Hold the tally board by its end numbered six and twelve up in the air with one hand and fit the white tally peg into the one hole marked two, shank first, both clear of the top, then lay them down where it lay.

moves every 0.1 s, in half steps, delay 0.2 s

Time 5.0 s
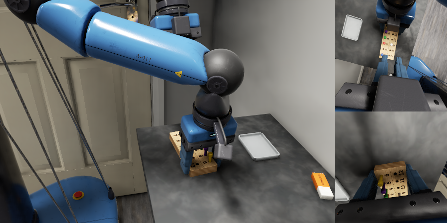C531 R517603364495598517405500470060e446518371 L507565389513591460405500469017e433512459

hold
hold
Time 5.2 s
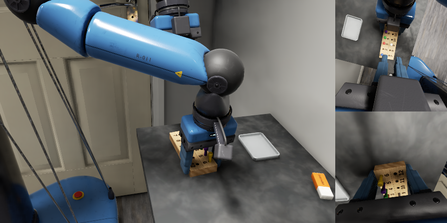C531 R517603364495598517405500469060e446518371 L507565389513591460405500469017e433512459

hold
hold
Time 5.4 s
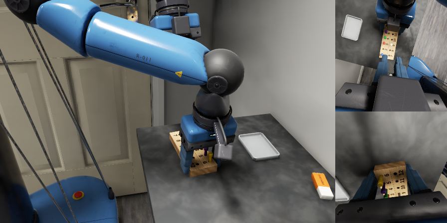C531 R517603364494598517405500469060e446518371 L507565389513591460405500469017e433512459

R500482500 L503502488
R500462500 L506504478
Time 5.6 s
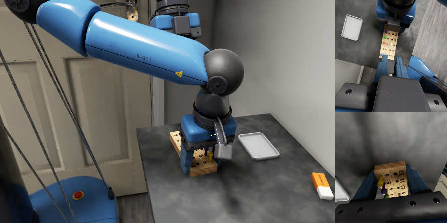C531 R517603364495598517405500469060e446518371 L507565389513591460405500469017e433512459

R500446500 L507506472
R500434500 L509506468
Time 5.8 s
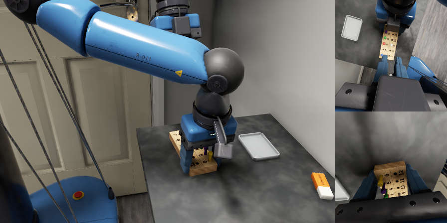C531 R517601364494598516405500470060e446518371 L507565388513591460405500469017e434511458

R500434500 L509506468
R500440500 L508504470
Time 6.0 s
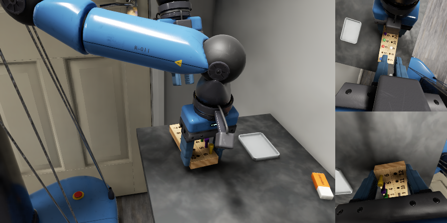C531 R517595364495599516405500469060e444519372 L508566385513591460405500469017e436510456

R500452500 L507504476
R500466500 L506502482
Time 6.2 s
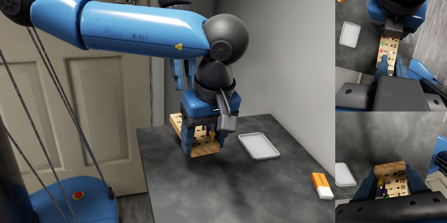C531 R517588364495599516405500470060e442519372 L509567381513591460405500469017e438508453

R500482500 L503500490
hold
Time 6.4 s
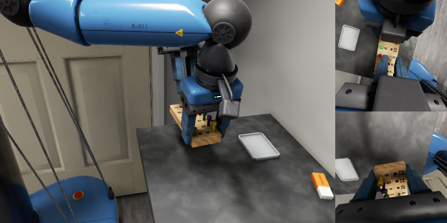C531 R517582364495599516405500469060e442519372 L510567379513591460405500469017e439506451

hold
L498514499
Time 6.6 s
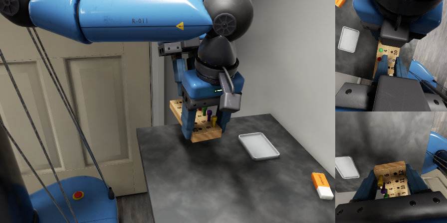C531 R517580364494598516405500469060e442519372 L510567377513591460405500469017e440505450

L498530496
L498530499
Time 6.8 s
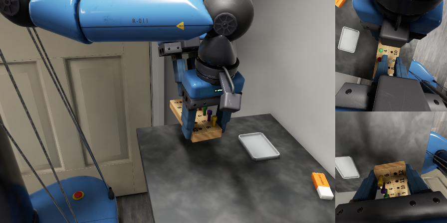C531 R517580364494598516405500469060e442519372 L510567377513591460405500469017e440505450

L500522500
L500512500
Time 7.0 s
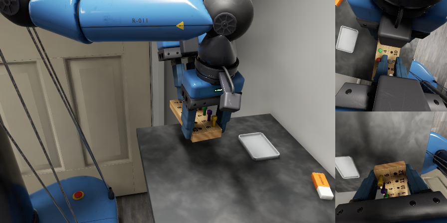C531 R517580364494598516405500470060e442519372 L510571377513591460405500469017e441505450

hold
hold
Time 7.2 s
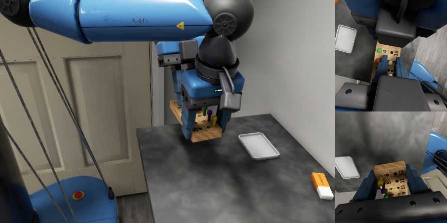C531 R517580364494598516405500470060e442519372 L510573377513591460405500469017e441504449

L499500502500500500483
hold
hold
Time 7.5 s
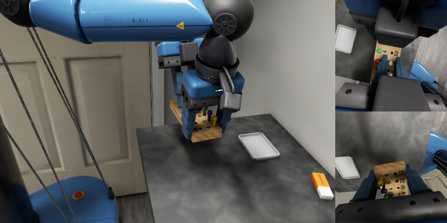C531 R517580364494598516405500469060e442519372 L510574377513591460405500469017e441504449

hold
hold
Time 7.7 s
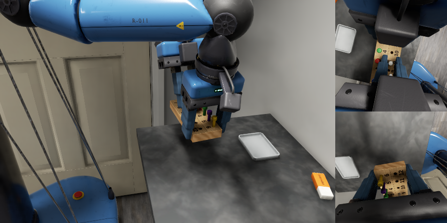C531 R517580364495598516405500469060e442519372 L510574377513591460405500469015e441504449

hold
hold
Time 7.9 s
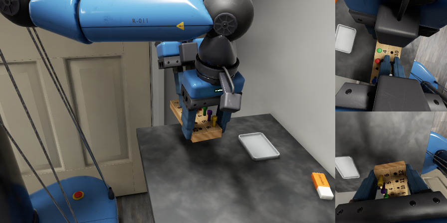C531 R517580364494598516405500469060e442519372 L510574377513591460405500469009e441504449

hold
L498498499500500500509
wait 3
L500500500500500500509
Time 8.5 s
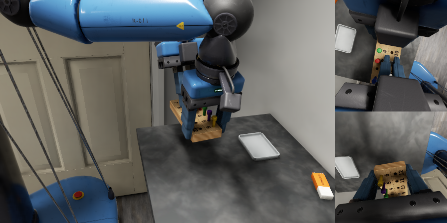C531 R517580364494598516405500469060e442519372 L510574377513591460405500469009e441504449

hold
L500500500500500500509
hold
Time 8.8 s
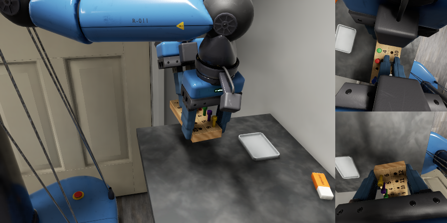C531 R517580364494598516405500469060e442519372 L510574377513591460405500469009e441504449

hold
L500494500
L500490500
L500488500500500500509
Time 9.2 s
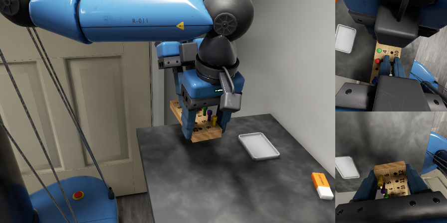C531 R517580364495598516405500469060e442519372 L510574377513591460405500469010e441504449

L497486501
L497484501
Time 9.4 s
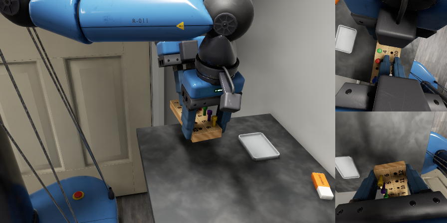C531 R517580364494598516405500469060e442519372 L510573377513591460405500469010e441504449

L500486500
L504488505
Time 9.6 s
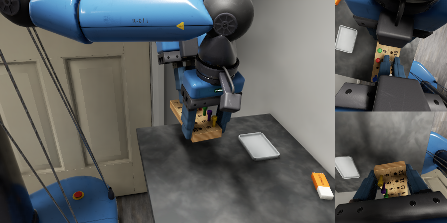C531 R517580364494598516405500469060e442519372 L510571377513591460405500469010e441505450

L509492512
L512496519
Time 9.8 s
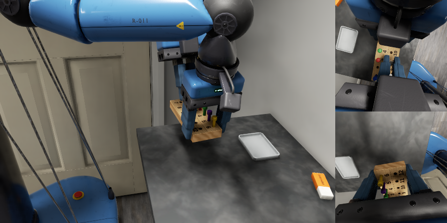C531 R517580364494598516405500469060e442519372 L510570377513591460405500469010e440505450

L513500521
L513502521
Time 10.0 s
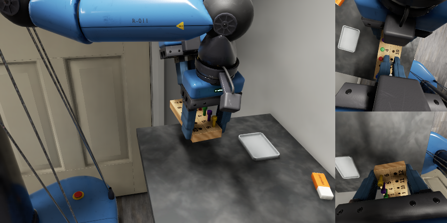C531 R517580364495598516405500470060e442519372 L511569379513591460405500469010e441505450

L514504520
L511506516
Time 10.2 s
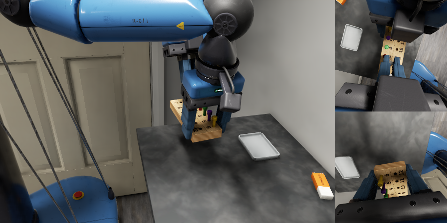C531 R517580364494598516405500470060e442519372 L513569381513591460405500469010e441505452

L507504511
L503502506
